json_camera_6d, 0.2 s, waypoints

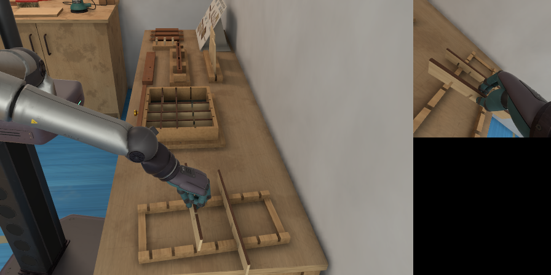R -36 166 845, -2 82 57, 98 -9 17, 1, tips 15 40 125, 24 56 125, 7 56 126, -9 40 60, -20 38 56. Base. Camera 724, 2 -82 -57
{"arm": {"position": [-0.036, 0.166, 0.845], "rotation": [-0.191, -0.563, 0.804, 0.981, -0.090, 0.170], "gripper": 0.001, "thumb": [0.015, 0.040, 0.125], "index": [0.024, 0.056, 0.125], "middle": [0.007, 0.056, 0.126], "ring": [-0.009, 0.040, 0.060], "little": [-0.020, 0.038, 0.056]}, "base": [0.000, 0.000, 0.000]}

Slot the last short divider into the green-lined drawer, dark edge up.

{"arm": {"position": [-0.041, 0.113, 0.878], "rotation": [-0.294, -0.552, 0.780, 0.956, -0.153, 0.252], "gripper": 0.000, "thumb": [0.017, 0.062, 0.116], "index": [0.021, 0.046, 0.122], "middle": [0.006, 0.045, 0.121], "ring": [-0.010, 0.040, 0.060], "little": [-0.019, 0.038, 0.057]}, "base": [0.000, 0.000, 0.000]}
